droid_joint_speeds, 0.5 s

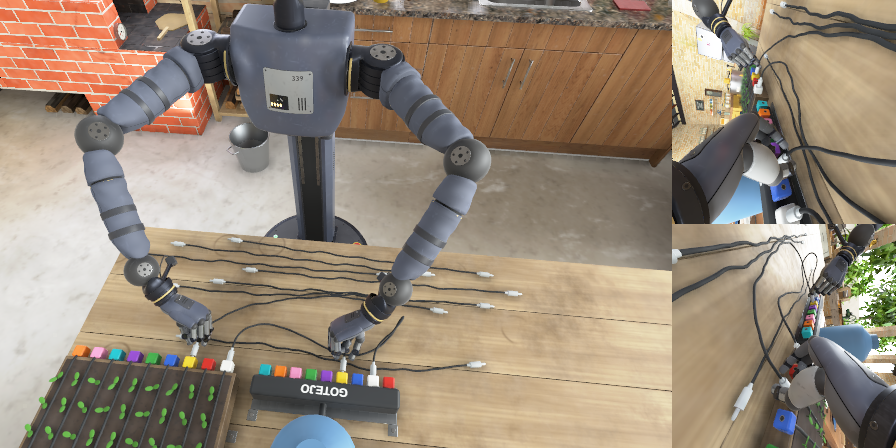R joints 85 30 -128 67 -7 19 48, 656 -145 43, 52 4 -85, -6 100 0, 9, tips 16 29 124, 16 64 126, 7 44 71, -10 41 64, -22 40 57. L joints 86 40 -130 76 2 12 39, 638 218 43, 54 4 -84, -8 100 -1, 10, tips 15 -29 124, 15 -65 126, 6 -44 72, -10 -41 64, -22 -40 58. Torso joints 748. Base. Camera 971 241 990, -61 -8 -79, -14 99 1

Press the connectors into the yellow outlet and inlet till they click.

[-0.01, 0.00, 0.00, 0.00, 0.00, 0.00, 0.00, 1.00, 0.000, 0.017, -0.001, 0.002, -0.021, 0.000, 0.000, 0.000, 0.006, 0.000, -0.002, 0.004, 0.003, -0.003, 0.005, -0.01, -0.01, 0.01, -0.02, 0.00, 0.01, 0.00, 1.00, -0.001, -0.016, 0.000, 0.002, 0.021, 0.000, 0.001, 0.002, 0.003, 0.000, 0.000, 0.000, 0.002, 0.002, 0.004, 0.000, -0.001, 0.000, 0.000]
